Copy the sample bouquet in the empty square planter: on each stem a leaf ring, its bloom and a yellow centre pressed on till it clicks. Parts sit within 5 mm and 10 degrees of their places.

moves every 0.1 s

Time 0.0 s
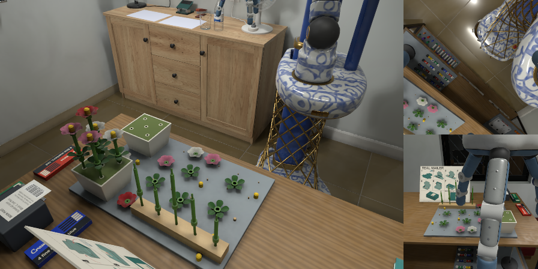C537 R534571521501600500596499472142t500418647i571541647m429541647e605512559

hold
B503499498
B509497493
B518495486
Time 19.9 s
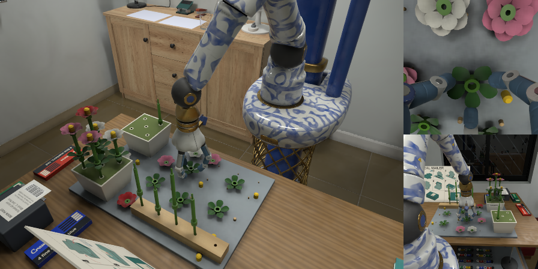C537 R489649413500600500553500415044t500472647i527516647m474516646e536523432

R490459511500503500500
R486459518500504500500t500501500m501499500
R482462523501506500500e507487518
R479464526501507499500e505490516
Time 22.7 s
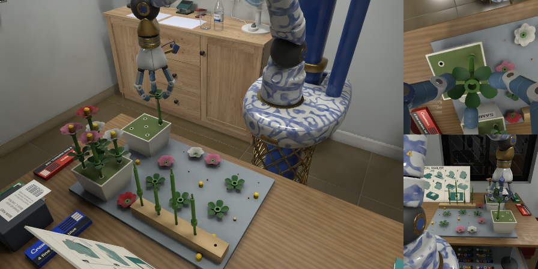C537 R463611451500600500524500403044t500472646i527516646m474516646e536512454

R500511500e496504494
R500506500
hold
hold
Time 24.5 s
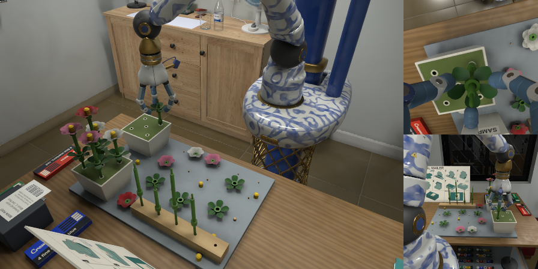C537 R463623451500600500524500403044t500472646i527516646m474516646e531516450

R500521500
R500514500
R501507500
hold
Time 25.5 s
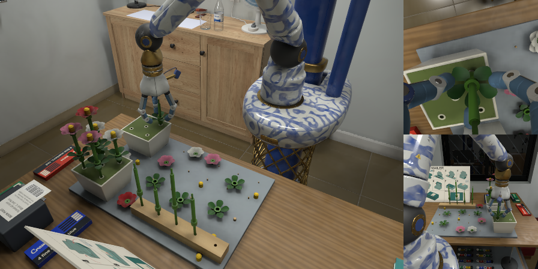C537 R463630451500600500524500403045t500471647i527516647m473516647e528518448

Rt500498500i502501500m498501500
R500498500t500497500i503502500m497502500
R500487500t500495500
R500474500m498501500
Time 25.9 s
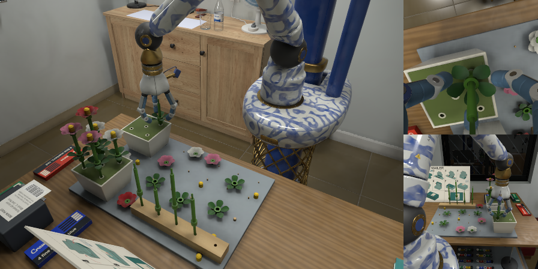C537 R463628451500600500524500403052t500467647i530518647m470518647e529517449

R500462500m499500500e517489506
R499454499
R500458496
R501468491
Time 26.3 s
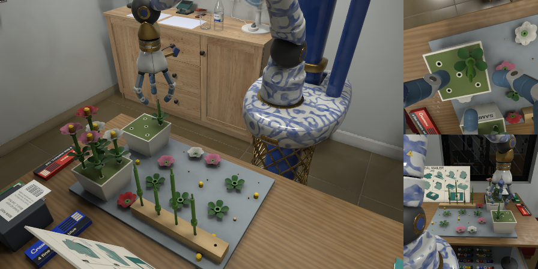C537 R463610451500600499524500403055t500465647i531518647m470518647e536512453

R502481481501499499500
R503492471501498499500
R505500460500497500500
R506503452499497500500
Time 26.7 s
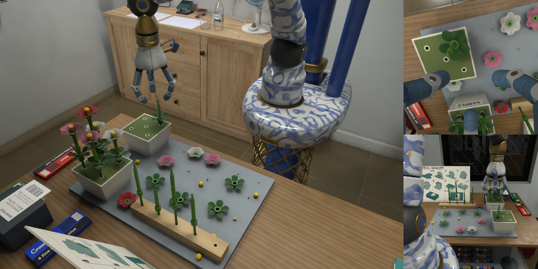C537 R464605438500600500527500404055t500465647i531518647m470518647e539512450

R506505448500497500500
R506505448500497500500
R506505448499497500500e500511477
R506505448499496500500e500513475
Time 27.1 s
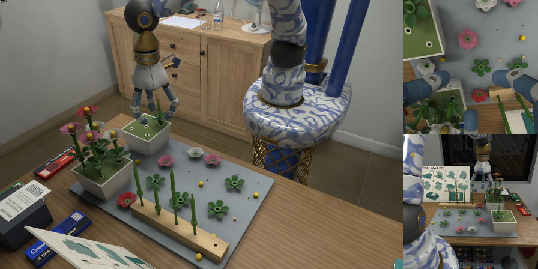C537 R467607415500600501531500405055t500465647i531518647m470518647e538516441

R507506448499496500500
R506506449499497500500
R506505449499497500500
R506505449499497500500
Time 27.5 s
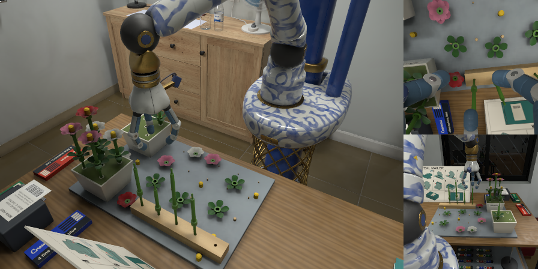C537 R469610392501600501536500407055t500465647i531518647m470518647e537524430

R506505454499497501500
R505504462499497501500
R503504471
R502507480499499500500
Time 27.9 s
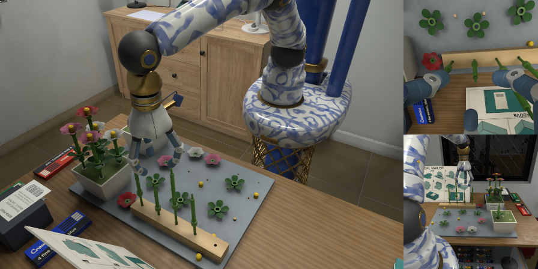C537 R471612375500600501540501408055t500465647i531518647m470518647e535532422

R501512488
R500514495
R500510499
hold
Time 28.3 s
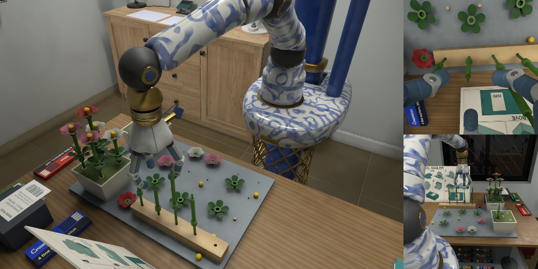C537 R472617371500600500540500408055t500465647i531518647m470518647e534535420

hold
hold
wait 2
R500499501
hold
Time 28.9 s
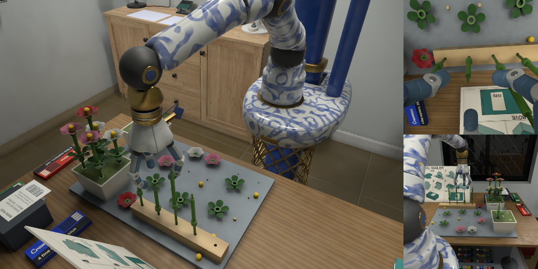C537 R472617371500600500540500408055t500465647i531518647m470518647e534535420

hold
hold
R498508500t500506500i495497500m505497500
R496516500t500511500i490494500m510494500
R496521500t500512500i489494500m510494500
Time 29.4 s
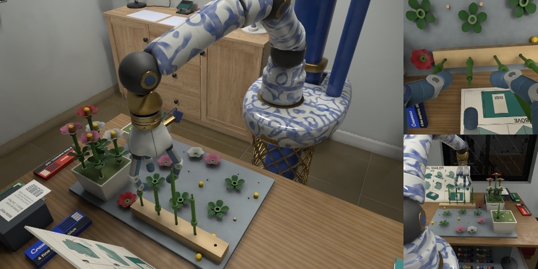C537 R471620372500600500540500408045t500470647i527516647m473515647e533536419

R499523500t500503500i498498500m502499500e499510493
R500520500t500503499i496497499m504498499
R500515500t500503500i498498500m502499500
R500508501t500504500i495498500m504497500
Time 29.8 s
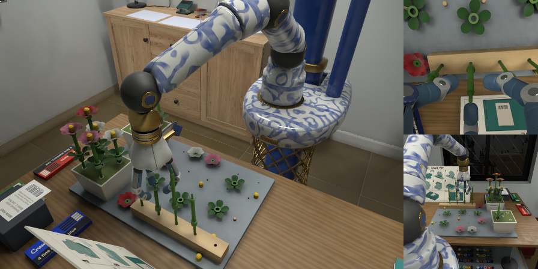C537 R471629371500600500540500408031t500477646i521512646m479512646e532540417

R500503500t500501500i498499500m501499500
R500500500t500503499i496498498m504498498
Rt500501500i499499500m501499500
Rt500505499i494496498m506497498
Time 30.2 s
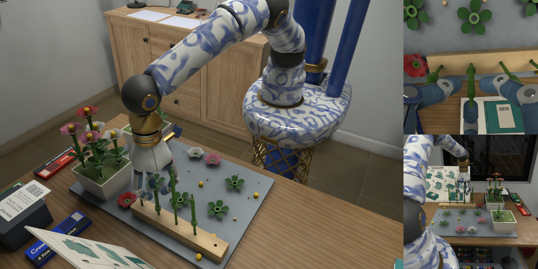C537 R470630372500600500540500408024t500480646i517510646m482510646e532540417

Rt500503501i497498501m502499501
Rt500505501i493496501m506496501
Ri498499501m504498501
Rt500505500i496498500
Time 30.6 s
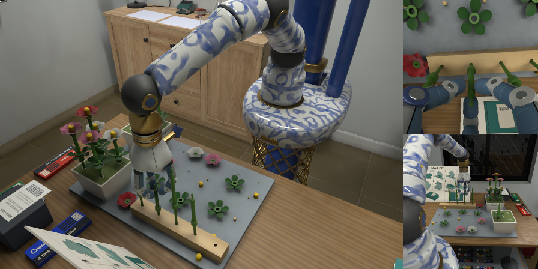C537 R470630372500600500540500408012t500485647i512507647m488507647e532540417

Rt500503499i496498499m503498499
Rt500510495i487493493m512493493
Rt500502500i499499500m501499500
Rt500503499i497498499m503498499
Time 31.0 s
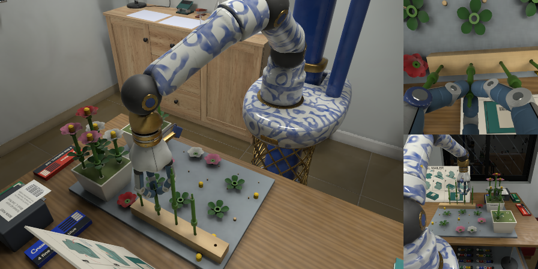C537 R470630372500600500540500408006t500489646i509505646m490506646e532540417

Rt500507496i491495495m508495495
Rt500511494i486492491m514492491
Rt500509495i488493492m512493493
Ri489494493m511494494
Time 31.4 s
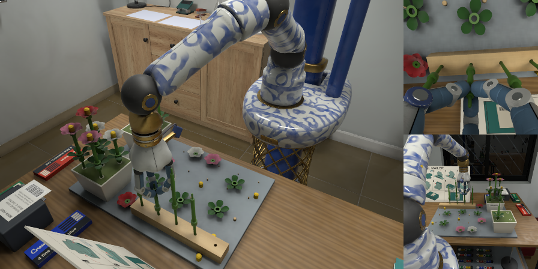C537 R470630372500600500540500408003t500490645i508504645m491505645e532540417

hold
hold
R500488500
R500474500
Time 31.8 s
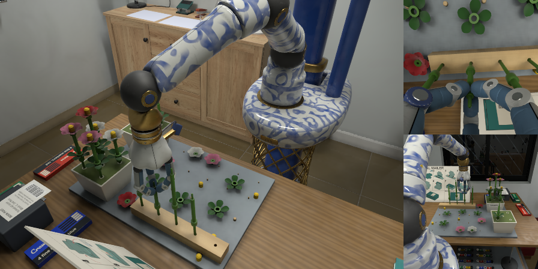C537 R470628372500600500540500408004t500490645i508504645m491505645e533539417

R499464503
R498461508
R496465518
R494472528500502500500
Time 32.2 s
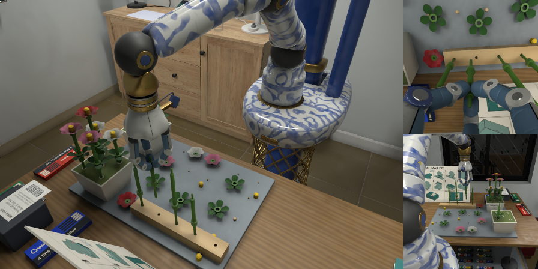C537 R469611377500600499540500408004t500490645i508504645m491505645e534532423

R492481538
R490488544501502499500
R490491547501503499500e503484518
R489493549501503500500
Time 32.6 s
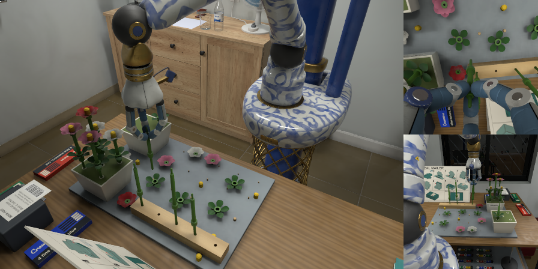C537 R465605397500600499536499407004t500490645i508504645m491505645e535524432

R490493549501503500500
R489492549501503500500
R489492550501503500500
R490493549m510493493
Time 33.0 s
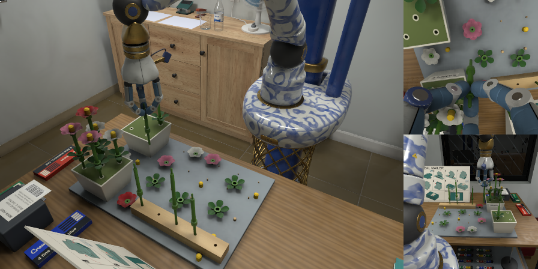C537 R461602419500600500532500405004t500490645i508504645m491505645e535518441

R489492549500503500500
R489492550500503500500
R490493550501503499500
R490493548501503500500
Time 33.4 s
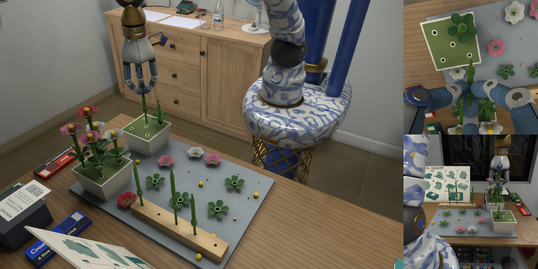C537 R456599441500600499528499404003t500490645i508504645m491505645e534514450

R490494542501502500500t500509495i488494492m511493493e495499509
R492494538501502500500
R493497531501502500500
R494501527t500510495m512492493
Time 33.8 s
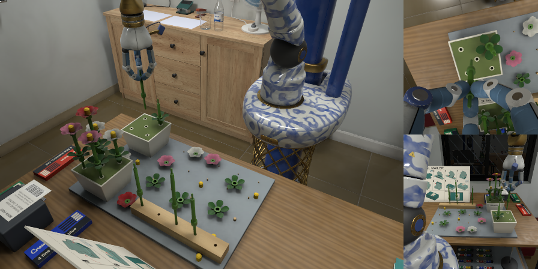C537 R453597457500600500525500403003t500490645i507504645m491505645e532514454

R495509521500501500500i487493492m512492492
R497517516
R499521508
R499520502
